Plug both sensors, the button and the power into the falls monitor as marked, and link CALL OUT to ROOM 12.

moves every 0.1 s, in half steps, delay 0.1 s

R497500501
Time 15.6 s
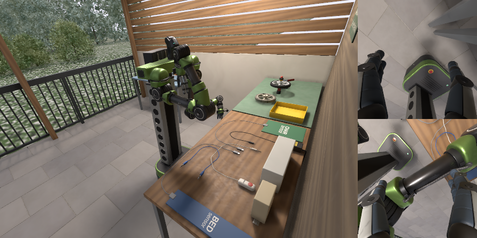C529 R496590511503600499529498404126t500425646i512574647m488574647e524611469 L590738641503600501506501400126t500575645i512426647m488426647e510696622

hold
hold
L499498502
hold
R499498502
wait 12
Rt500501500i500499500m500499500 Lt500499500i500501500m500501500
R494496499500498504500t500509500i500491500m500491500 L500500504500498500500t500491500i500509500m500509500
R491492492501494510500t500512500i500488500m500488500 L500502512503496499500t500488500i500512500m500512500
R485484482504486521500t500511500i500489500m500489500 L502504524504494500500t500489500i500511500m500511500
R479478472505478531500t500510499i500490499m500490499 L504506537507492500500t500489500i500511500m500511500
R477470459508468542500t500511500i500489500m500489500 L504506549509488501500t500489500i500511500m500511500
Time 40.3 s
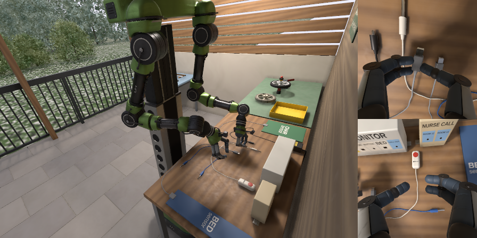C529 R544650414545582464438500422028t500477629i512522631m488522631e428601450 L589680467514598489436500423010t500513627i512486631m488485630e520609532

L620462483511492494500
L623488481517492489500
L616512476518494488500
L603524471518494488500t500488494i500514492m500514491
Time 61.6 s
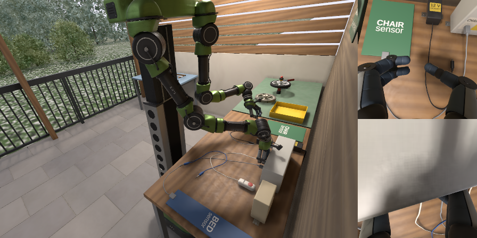C529 R602680426497597475429481432004t500491626i512511631m488513631e507602433 L627659513546581462436500423026t500522629i512479631m488479630e531611520

hold
hold
hold
R502496496
R496496501
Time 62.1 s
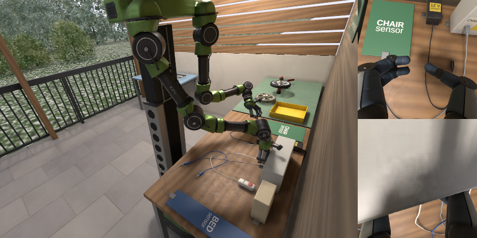C529 R602680426498597475429481432004t500491626i512511631m488513631e507602433 L627659513546580462436500423026t500522629i512479631m488479630e531611520

R494496502
hold
hold
hold
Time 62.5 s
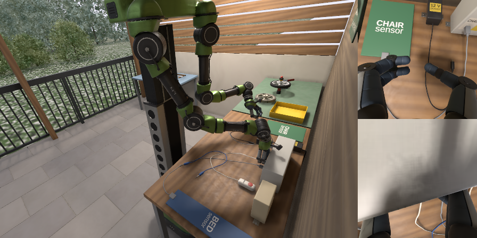C529 R602680426498597475429481432004t500490626i512511631m488512631e506602433 L627659512546581462436500423026t500522629i512479631m488479630e531611520

hold
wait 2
Rt500509494i500491495m500491495
R497496500t500501500i500499500m500499500
Rt500498500i500501500m500501500
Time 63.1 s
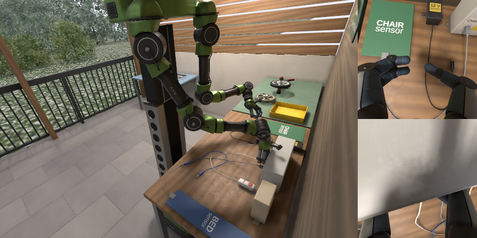C529 R602680426498597475429481432004t500490626i512511631m488513631e506602433 L627659512546581462436500423026t500522629i512479631m488479630e531611520

Rt500497500i500503500m500502500
R499498498t500497499i500504499m500503499
R497496500t500492500i500510499m500508499 L496500498
R491480502499500498500t500490502i500508499m500507499 L490506488503500503500
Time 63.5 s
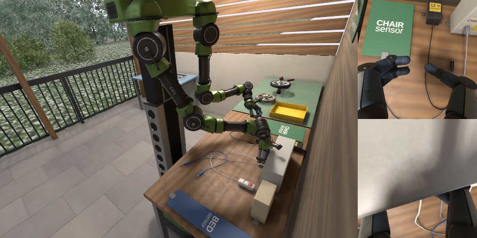C529 R602680426498597475429481432011t500487626i512514631m488515631e506602433 L627659512546581462436500423026t500522629i512479631m488479630e531611520

R478464502t500493503m500505500 L479516474506500508500
R452454485498498494500i500502500 L464530449511500514500
R423454462498498491500 L450542432518500519500
R400464437496496488500 L441552417522500524500
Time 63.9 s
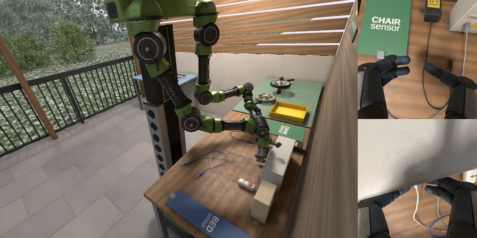C529 R598674425500597474429482432025t500478629i512521630m488521631e497606433 L624663507541584465436500423026t500522629i512479631m488479630e527610520

R389472423494496487500 L434558409523500525500
R385480415493494485500 L433560407523498528500
R386484412493494485500 L434564409523498528500
R386484412493494485500 L443566420521500526500
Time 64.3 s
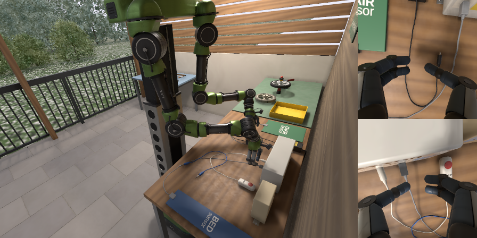C529 R581670412509596472429486431026t500478629i512521631m488521631e476610433 L613673493528593478437501423026t500522629i512479631m488479630e523610523

R386484412493494485500 L453568432519500523500
R385484411492496483500 L468560454514500517500
R385484411492496483500 L479548471510500512500
R385484411493496485500 L489530486
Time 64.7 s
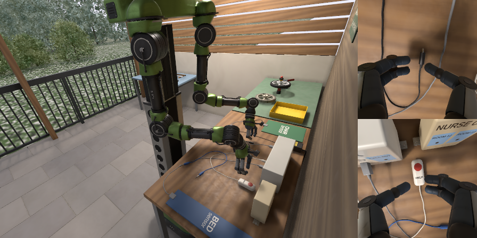C529 R562667397518593469430490429026t500478629i512521631m488521631e460610439 L606684483516598488437501422026t500522629i512479631m488479630e527610524

R386484412493494485500
R386484412493494485500
R386484412490494485500
R387484411492496486500
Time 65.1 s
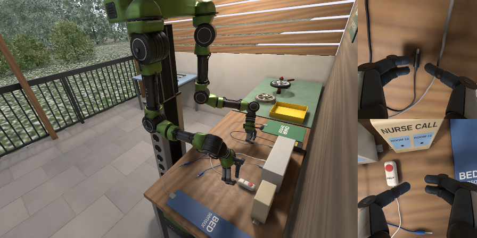C529 R544665383528590467432494427026t500478629i512521631m488521631e454609449 L605686481514598489437501423026t500522629i512479631m488479630e528610524

R387484411492496486500
R387484411493496485500
R386486412493496485500
R390486414493496485500
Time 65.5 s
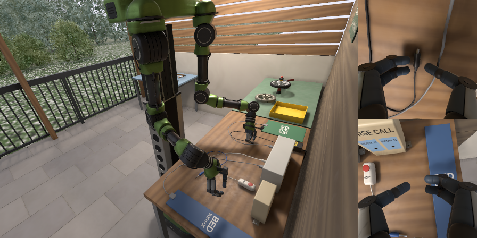C529 R526662368537586464434498425026t500478629i512521631m488521631e460609453 L605686481514598489437501423026t500522629i512479631m488479630e528610524

R396488419493496488500
R416488434495496491500
R438492452498496494500
R463494473497498497500
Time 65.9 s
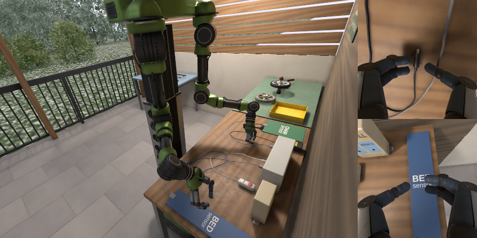C529 R511660355545581463436500423026t500478629i512521631m488521631e466610448 L605686481514598489437501423026t500522629i512479631m488479630e528610524

hold
R493498498
hold
hold
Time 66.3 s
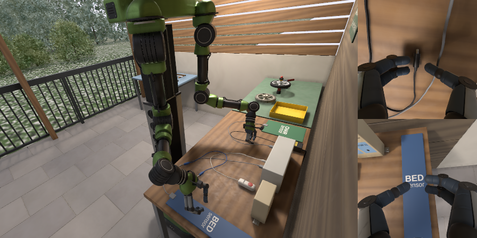C529 R507659353546581462436500423026t500478629i512521631m488521631e467610446 L605686481514598489437501423026t500522629i512479631m488479630e528610524

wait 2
R500500503
L500500503
R500500503
hold
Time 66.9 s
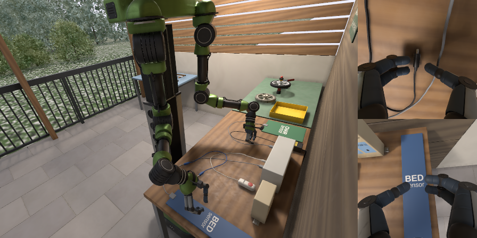C529 R508659353546581462436500423026t500478629i512521631m488521631e467610447 L605686481514598489437501423026t500522629i512479631m488479630e528610524

hold
hold
L498508501498500501500
L498516501
L498522501
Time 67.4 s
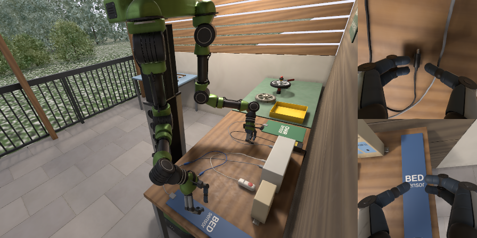C529 R508659353546581462436500423026t500478629i512521631m488521631e467610446 L605687481514598489437500423026t500522629i512479631m488479630e529611524

L500522503
hold
hold
hold
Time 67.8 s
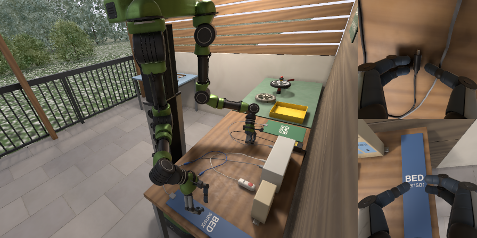C529 R508659353545581462436500423026t500478629i512521631m488521631e467610446 L605690482513598489437500423026t500522629i512479631m488479630e529611524

hold
Lt500495500i500505500m500504500
hold
Lt500495500i500505500m500504500
Lt500495500i500505500m500504500
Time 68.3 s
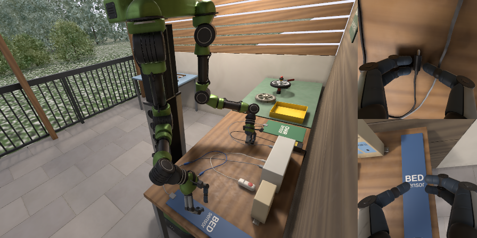C529 R508659353546581462436500423026t500478629i512521631m488521631e467610446 L605690482513598489437500423018t500517629i512483631m488482630e529611524

Lt500495500i500505500m500504500
Lt500495500i500505500m500504500
Lt500495500i500505500m500504500
Lt500501500i500500499m500504500
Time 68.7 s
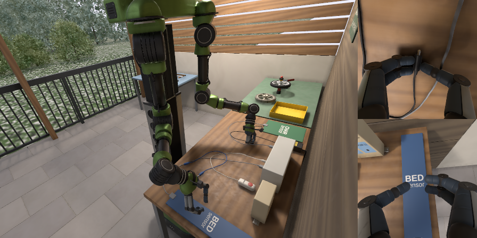C529 R508659353546581462436500423026t500478629i512521631m488521631e467610446 L605690482513598489437500423009t500513630i512487631m488486630e529611524

Lt500495497i500504498m500503499
Lt500487491i500511494m500510495
Lt500479485i500516491m500515491
Lt500483488i500514492m500513492
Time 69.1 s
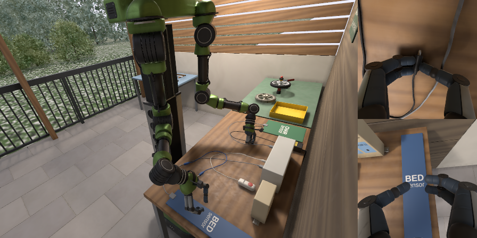C529 R508659353545581462436500423026t500478629i512521631m488521631e467610446 L605690482513598489437500423005t500510627i512488631m488487630e529611524

Lt500487492i500513493m500511494
hold
hold
Lt500488492i500513492m500512493
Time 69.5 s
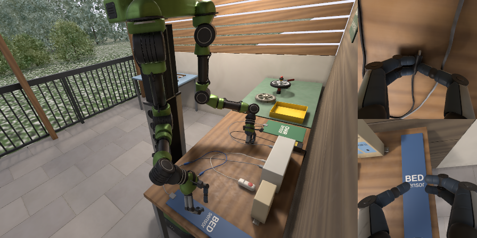C529 R508659353546581462436500423026t500478629i512521631m488521631e467610446 L605690482513598489437500423004t500509627i512488631m488487630e529611524

hold
Lt500487491i500514492m500513493
L498490501
L498472501t500486490i500515491m500513492
L499450496m500514492
L501428489
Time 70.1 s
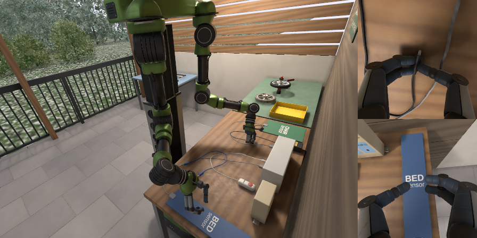C529 R508659353545581462436500423026t500478629i512521631m488521631e467610446 L605687481514598489437500423004t500509626i512488631m488487630e529611524

L502422468500498500500t500485490
L507426435500494500500i500516490m500515491
L508448404506492498500t500485489
L508476383514490492500
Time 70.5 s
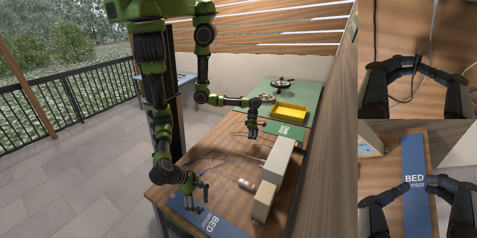C529 R508659353546581462436500423026t500478629i512521631m488521631e467610446 L606675473514598490439501421004t500509626i512488631m488487630e530611524

L510502379520490487500
L515524388522492482500t500484489m500516491
L521530408519494485500t500483488i500518489m500517490
L525526436511498488500
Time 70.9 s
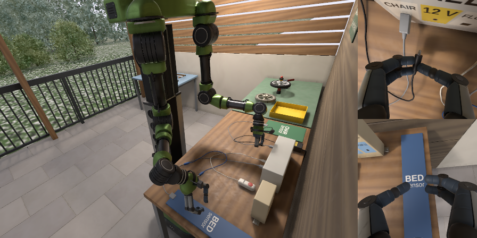C529 R508659353545581462436500423026t500478629i512521631m488521631e467610446 L609678454522597503443515419004t500509626i512488631m488487630e539611520

L524516463
L515508483
hold
L500500500
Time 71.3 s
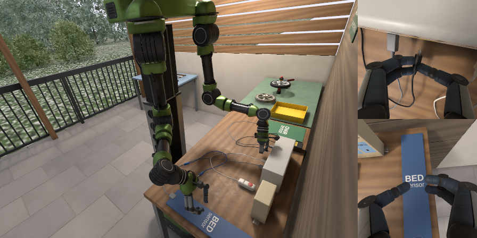C529 R508659353545581462436500423026t500478629i512521631m488521631e467610447 L613680449525597505444519419004t500509626i512488631m488487630e543610516

hold
hold
L505500496500494500500
L511500491500490500500
L519498485500488500500
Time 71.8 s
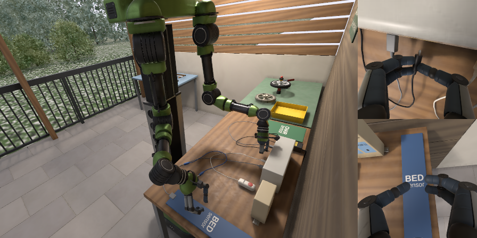C529 R508659353546581462436500423026t500478629i512521631m488521631e467610447 L613680449525597505445518419004t500509626i512488631m488487630e544610515

L522498482
L522498482500494500500
L520498484
L519498485
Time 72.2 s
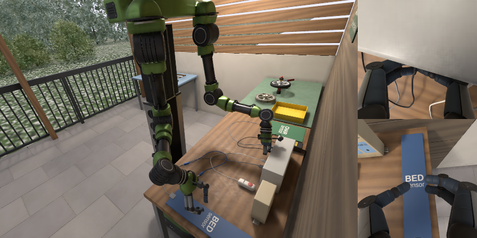C529 R508659353546581462436500423026t500478629i512521631m488521631e467610447 L616680446524597507449519416004t500508626i512488631m488487631e547610513

L522496482
hold
hold
hold
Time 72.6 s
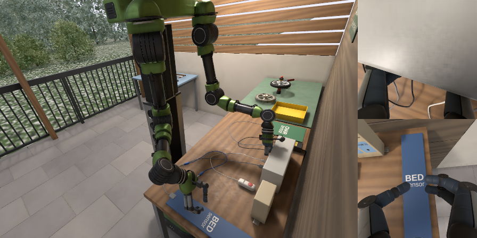C529 R507659353546580462436500423026t500478629i512521631m488521631e466610447 L617680446524597507449519416004t500508626i512488631m488487631e549609511

hold
hold
hold
L504498499
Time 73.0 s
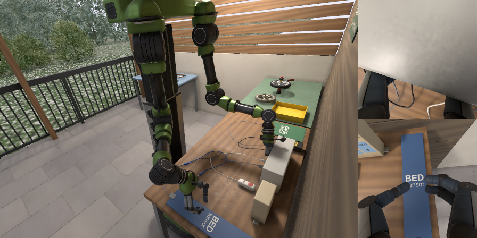C529 R507659353546581462436500423026t500478629i512521631m488521631e467610446 L618680445524597507449519416004t500508626i512488631m488487631e549609511

L498498504
L497500505
hold
hold
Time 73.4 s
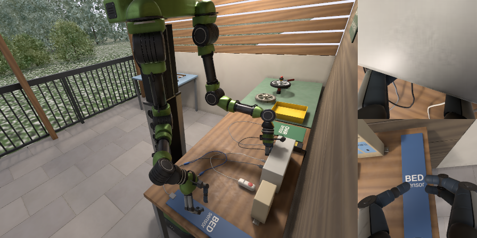C529 R508659353545581462436500423026t500478629i512521631m488521631e467610446 L618680445524597507449519416004t500508626i512488631m488487631e548609512

hold
hold
hold
Lt500487491i500514492m500513493
L498500501t500495497i500505498m500505498
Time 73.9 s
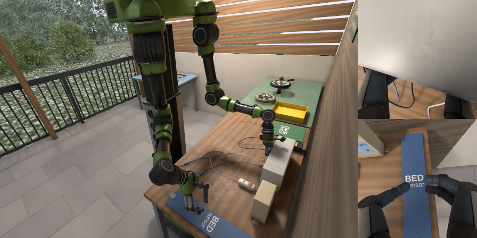C529 R508659353546581462436500423026t500478629i512521631m488521631e467610447 L618680445524597507449519416004t500509626i512488631m488487631e548609512

Lt500501500i500499500m500499500
Lt500502500i500498500m500498500
L500500503t500503500i500497500m500497500
L500496503t500504500i500496500m500496500
L492480506500502500500t500510502i500492499m500492499
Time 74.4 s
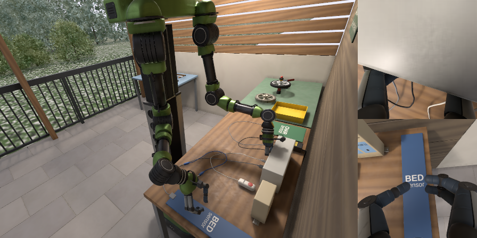C529 R508659353546581462436500423026t500478629i512521631m488521631e467610447 L617680445524597507449519416010t500511626i512485632m488484631e548609512

L478464510499506498500t500512502i500494499m500495499
L444454514492522499500t500508502
L412454512484540500500
L384462512478558502500t500500501
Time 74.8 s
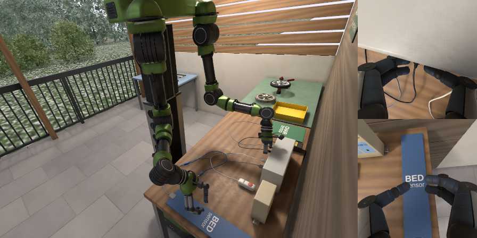C529 R508659353545581462436500423026t500478629i512521631m488521631e467610447 L613675447525597503444517419026t500522628i512479631m488479631e542610517

L370472507476568502500t500500501
L364480504473574501500
L363484502473574501500
L363484502473574501500
